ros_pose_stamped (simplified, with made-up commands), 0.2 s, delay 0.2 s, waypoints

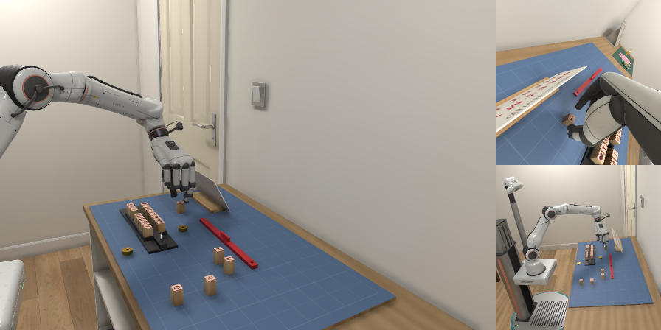R 637 246 73, -1 0 -100, 38 -92 0, 25, tips 21 34 177, 21 99 178, 9 62 105, -14 57 94, -30 56 85. Base. Camera 344 -891 489, 41 87 -26, 91 -42 3
pose: {position: {x: 0.6371, y: 0.2458, z: 0.0735}, orientation: {x: 0.981, y: 0.194, z: -0.003, w: 0.001}}
gripper: {position: 0.0247}
thumb: {thumb_x: 0.0211, thumb_y: 0.0343, thumb_z: 0.1766}
index: {index_x: 0.0214, index_y: 0.0988, index_z: 0.1785}
middle: {middle_x: 0.0093, middle_y: 0.0617, middle_z: 0.1048}
ring: {ring_x: -0.0142, ring_y: 0.0571, ring_z: 0.0937}
little: {little_x: -0.0302, little_y: 0.0556, little_z: 0.0850}
base: {forward: 0.0000, left: 0.0000, turn_left: 0.000}

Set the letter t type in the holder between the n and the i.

pose: {position: {x: 0.6379, y: 0.2459, z: 0.0728}, orientation: {x: 0.981, y: 0.195, z: 0.000, w: 0.001}}
thumb: {thumb_x: 0.0212, thumb_y: 0.0344, thumb_z: 0.1766}
index: {index_x: 0.0213, index_y: 0.0984, index_z: 0.1784}
middle: {middle_x: 0.0092, middle_y: 0.0618, middle_z: 0.1052}
ring: {ring_x: -0.0143, ring_y: 0.0570, ring_z: 0.0937}
little: {little_x: -0.0304, little_y: 0.0558, little_z: 0.0850}
base: {forward: 0.0001, left: -0.0004, turn_left: 0.000}
